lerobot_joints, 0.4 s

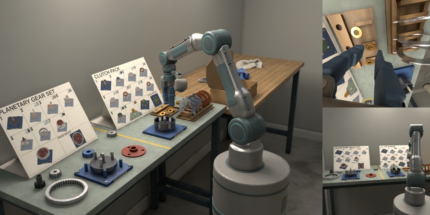R joints 23 24 93 2 69 -85, 517 -197 61, -10 8 -99, -87 48 13, 33. Torso joints 19. Base. Camera -450 1593 838, 46 -81 -36, -87 -49 -2
{"j1.pos": 23.0, "j2.pos": 24.4, "j3.pos": 93.3, "j4.pos": 2.2, "j5.pos": 69.5, "j6.pos": -85.0, "grip.pos": 37, "t1.pos": 18.7, "forward.pos": 0.0, "left.pos": 0.0, "turn_left.pos": 0.0}

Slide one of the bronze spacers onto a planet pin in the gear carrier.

{"j1.pos": 21.6, "j2.pos": 24.4, "j3.pos": 93.7, "j4.pos": -1.2, "j5.pos": 69.9, "j6.pos": -105.8, "grip.pos": 37, "t1.pos": 18.8, "forward.pos": 0.0, "left.pos": -0.2, "turn_left.pos": 0.0}
